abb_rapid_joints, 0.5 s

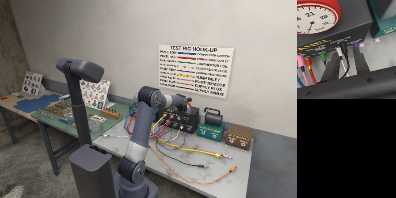R joints 7 31 77 4 42 -7, 640 -59 967, 50 -2 -87, -3 -100 0, 29. Torso joints 410. Base. Camera -466 -441 1643, 77 49 -41, 52 -85 -3
MoveAbsJ [6.7,30.7,77.2,3.6,42.2,-6.7], vmax, fine, tool0;
g_MoveTo 29.4;
Set_torso [409.5];
Set_base [0.0,0.0,0.0];

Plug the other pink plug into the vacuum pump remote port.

MoveAbsJ [9.2,24.1,79.2,-8.6,47.5,17.2], vmax, fine, tool0;
